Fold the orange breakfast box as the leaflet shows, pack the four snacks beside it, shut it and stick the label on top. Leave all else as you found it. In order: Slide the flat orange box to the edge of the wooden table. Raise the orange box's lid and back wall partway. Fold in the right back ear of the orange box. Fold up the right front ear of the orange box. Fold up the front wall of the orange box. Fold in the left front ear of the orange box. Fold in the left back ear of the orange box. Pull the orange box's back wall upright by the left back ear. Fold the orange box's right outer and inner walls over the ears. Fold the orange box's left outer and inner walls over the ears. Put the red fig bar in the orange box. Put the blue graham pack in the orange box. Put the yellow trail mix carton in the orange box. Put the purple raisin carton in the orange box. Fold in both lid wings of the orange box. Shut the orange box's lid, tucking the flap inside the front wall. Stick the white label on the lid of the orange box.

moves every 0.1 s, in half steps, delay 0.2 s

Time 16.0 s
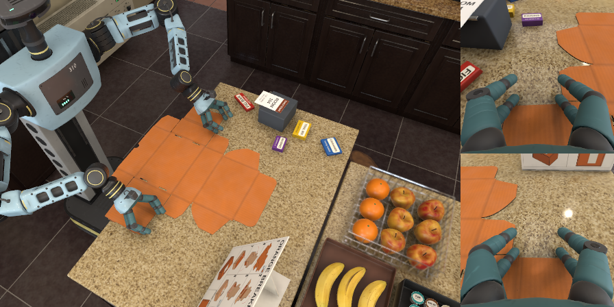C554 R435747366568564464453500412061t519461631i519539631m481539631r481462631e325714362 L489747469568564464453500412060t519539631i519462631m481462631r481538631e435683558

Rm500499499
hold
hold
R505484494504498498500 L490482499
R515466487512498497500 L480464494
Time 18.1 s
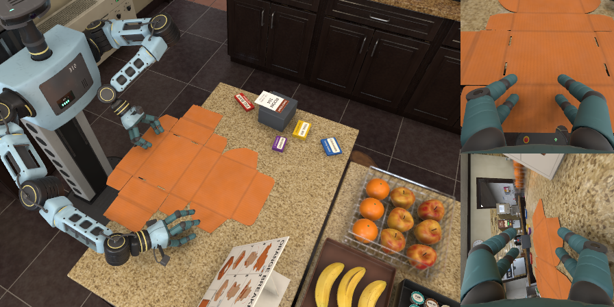C554 R468739357586525545477597489061t519461631i519539631m481539631r481461631e357719376 L424746448563570467454500411060t519539631i519462631m481461631r481539631e438678517

hold
Lm500501499
hold
hold
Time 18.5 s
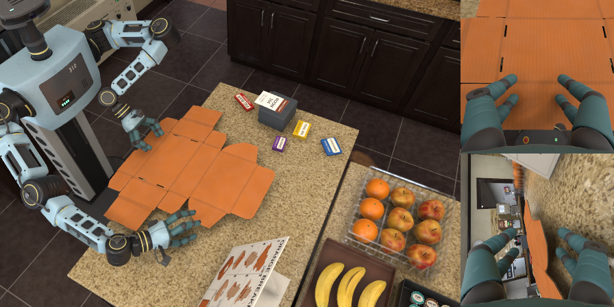C554 R468739358586526545477597488061t519461631i519539631m481539631r481461631e357719376 L424749448563570467454500411060t519539631i519462631m481461631r481539631e438679517

hold
R506498521
R515498539
R527498563
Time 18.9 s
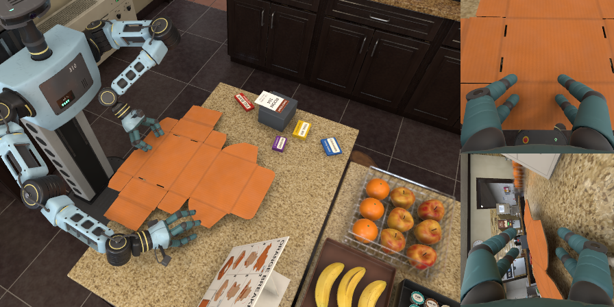C554 R468739358586526545477597488061t519461631i519539631m481539631r481461631e357719376 L424749448563571467454500411060t519539631i519462631m481462631r481538631e438679517

R534498573 Lm500500501
R536498573
R530498565 L500496502
R520498546 L500488502
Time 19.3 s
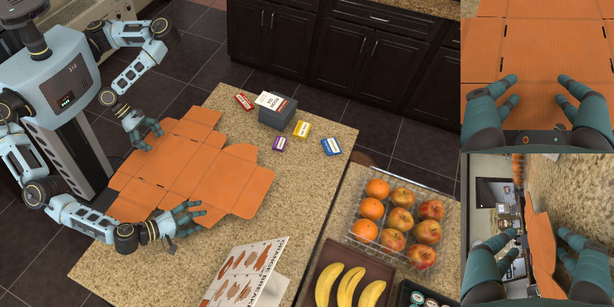C554 R474739369586526544477597488061t519461631i519539631m481539631r481461631e357722378 L424749448563571467454500411060t519539631i519462631m481462631r481538631e438679517

R512498529 L502476500m500499500
L512464499500500498500
L527456494498500496500
L559460487495500490500
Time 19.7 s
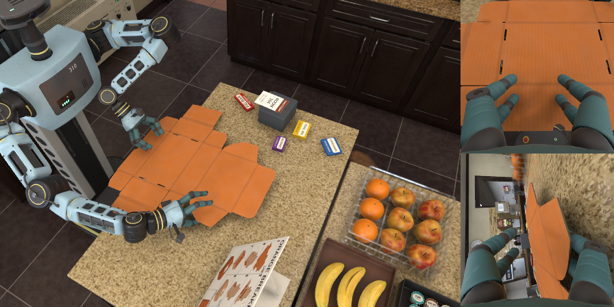C554 R477739375586526544477597488061t519461631i519539631m481539631r481461631e358723379 L425745448563570467454500411060t519539631i519462631m481461631r481539631e438678518

L592470480491500485500
L617486476490500481500
L623500475490500479500
Rm500500499 L602518479491500483500e505516514
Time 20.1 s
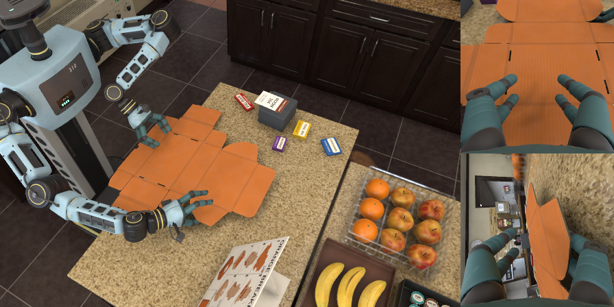C554 R477739375586526545477597488061t519461631i519539631m481539631r481461631e358723379 L435740446566566465454500411060t519539631i519462631m481461631r481539631e438676522

L574532484493500487500
L539538491
L516534495
L504524500
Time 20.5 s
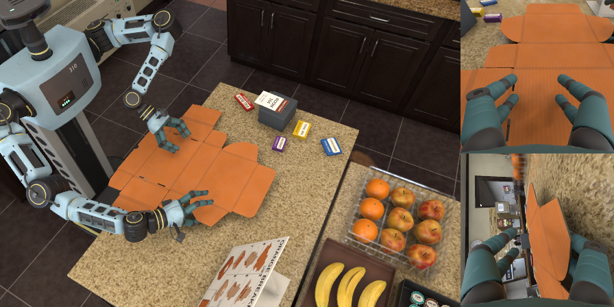C554 R477739375586526544477597488061t519461631i519539631m481539631r481461631e358723379 L452743442572558463454500411060t519539631i519462631m481461631r481539631e439678526

L500516502
hold
Rm500497501
Lm500501500
